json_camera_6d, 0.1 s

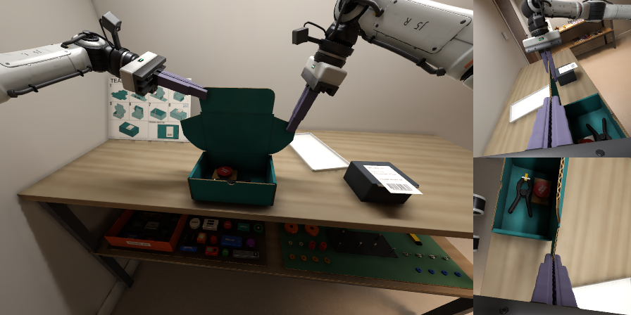R 159 -90 455, -25 72 65, 10 -64 76, 2. L -88 -169 412, 94 28 17, -10 74 -66, 2. Base. Head 4 34. Camera 365, 0 -83 -55
{"right": {"position": [0.159, -0.090, 0.455], "rotation": [-0.964, -0.254, -0.082, 0.104, -0.642, 0.760], "gripper": 0.002}, "left": {"position": [-0.088, -0.169, 0.412], "rotation": [0.316, -0.609, -0.727, -0.100, 0.741, -0.664], "gripper": 0.002}, "base": [0.000, 0.000, 0.000], "head": [0.074, 0.587]}

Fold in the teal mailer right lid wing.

{"right": {"position": [0.161, -0.095, 0.467], "rotation": [-0.966, -0.239, -0.097, 0.103, -0.701, 0.706], "gripper": 0.000}, "left": {"position": [-0.088, -0.165, 0.418], "rotation": [0.301, -0.513, -0.804, -0.094, 0.823, -0.561], "gripper": 0.000}, "base": [0.000, 0.000, 0.000], "head": [0.074, 0.588]}
